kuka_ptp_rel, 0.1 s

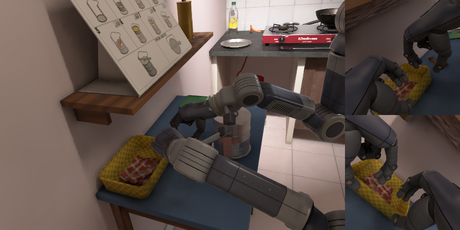R joints -22 11 -10 107 -24 -66 25, 508 -26 155, 35 0 -94, 93 12 35, 30, tips 15 24 124, 23 69 125, 6 70 125, -10 40 66, -22 39 60. L joints 4 11 -5 101 46 -66 -33, 509 54 153, 21 -43 -88, -74 52 -43, 31, tips 15 -24 125, 23 -70 126, 6 -69 125, -10 -40 66, -22 -39 59. Torso joints 611. Base. Camera 270 546 590, 37 -78 -50, -92 -37 -10

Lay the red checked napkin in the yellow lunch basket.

R: PTP_REL {A1 -0.09, A2 0.07, A3 -0.04, A4 0.15, A5 0.03, A6 -0.64, A7 0.10}
R: GRIP(30.7)
L: PTP_REL {A1 -0.05, A2 -0.15, A3 -0.01, A4 0.25, A5 -0.08, A6 -0.03, A7 0.11}
L: GRIP(30.9)
